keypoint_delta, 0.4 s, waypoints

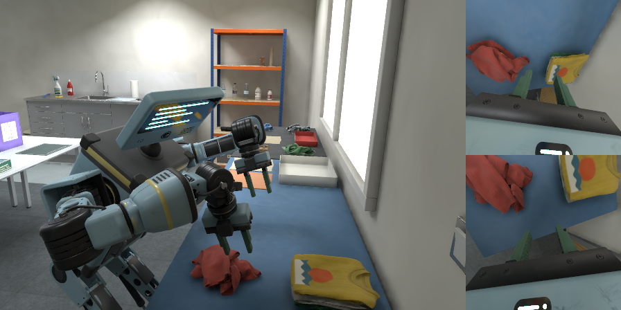R 20 463 779, 28 94 18, 94 -24 -22, 49. L 98 419 1058, 28 92 -29, 91 -35 -23, 45. Base. Camera 662, 0 27 96, 100 -2 0

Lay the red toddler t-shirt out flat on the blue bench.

R502640534437484535453517540 L500500500 B500500500
